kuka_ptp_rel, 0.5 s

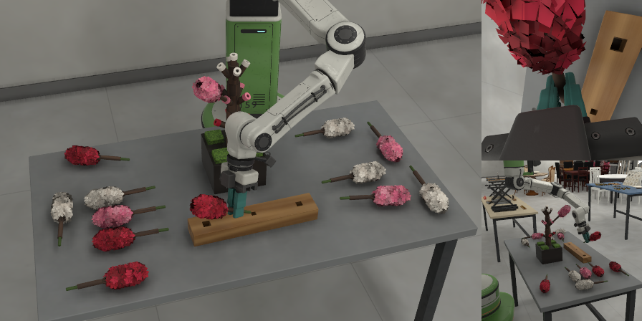R joints -40 78 113 91 -61 -53 -11, 845 -72 828, 32 -9 -94, -76 -62 -20, 12. Torso joints 479. Base. Camera 2071 -90 2005, -77 2 -63, 2 100 1

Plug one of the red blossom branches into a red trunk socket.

PTP_REL {A1 -19.00, A2 -0.37, A3 -0.09, A4 17.14, A5 -5.01, A6 11.55, A7 -0.29}
GRIP(6.6)
